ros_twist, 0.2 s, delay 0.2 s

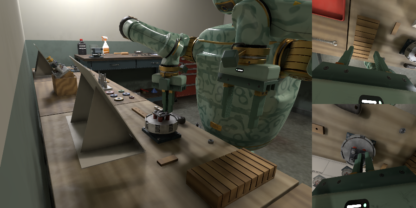R 372 -41 104, 0 1 -100, -50 87 1, 9. L 385 255 178, 1 0 -100, 0 -100 0, 60. Base. Camera 764 516 342, -50 -81 -31, -86 52 2

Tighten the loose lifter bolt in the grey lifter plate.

right_twist: {linear: {x: 0.000, y: 0.000, z: 0.000}, angular: {x: 0.00, y: 0.03, z: -2.22}}
right_gripper: {position: 0.000}
left_twist: {linear: {x: 0.000, y: 0.000, z: 0.000}, angular: {x: 0.00, y: 0.00, z: 0.00}}
left_gripper: {position: 0.060}
cmd_vel: {linear: {x: 0.000, y: 0.000}, angular: {z: 0.00}}
